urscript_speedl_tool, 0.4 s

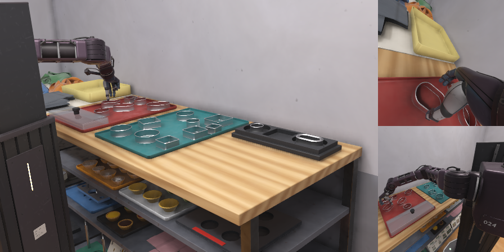R -386 376 1785, -1 100 0, 7 0 100, 65, tips 13 1 105, 20 78 105, 6 78 106, -8 34 55, -18 33 50. Base. Camera 428, -2 29 96, 100 5 0

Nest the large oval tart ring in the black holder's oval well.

speedl(in_tool([0.002, -0.001, 0.040, 0.00, 0.00, 0.00]), a=5)
rq_move(50)
set_thumb([0.000, 0.000, 0.000])
set_index([0.000, 0.000, 0.000])
set_middle([0.000, 0.000, 0.000])
set_ring([0.000, 0.000, 0.000])
set_little([0.000, 0.000, 0.000])
set_base([0.000, 0.000, 0.000])
